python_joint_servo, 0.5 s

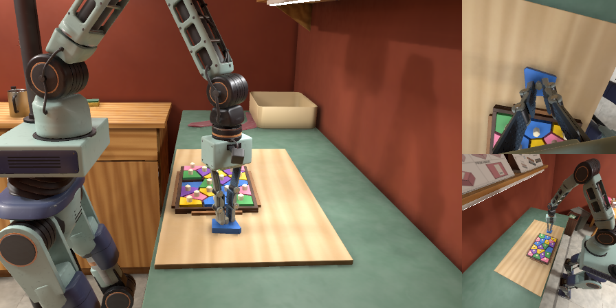R joints 15 34 -11 115 12 32 27, 429 -181 50, 0 0 -100, -88 -47 0, 14. Torso joints 418. Base. Camera 386 -1007 477, 6 94 -32, 100 -6 2
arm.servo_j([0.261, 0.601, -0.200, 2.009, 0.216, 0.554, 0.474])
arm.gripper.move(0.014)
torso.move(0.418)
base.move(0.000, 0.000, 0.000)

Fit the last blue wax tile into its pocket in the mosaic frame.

arm.servo_j([0.213, 0.408, -0.150, 2.114, 0.110, 0.624, 0.314])
arm.gripper.move(0.009)
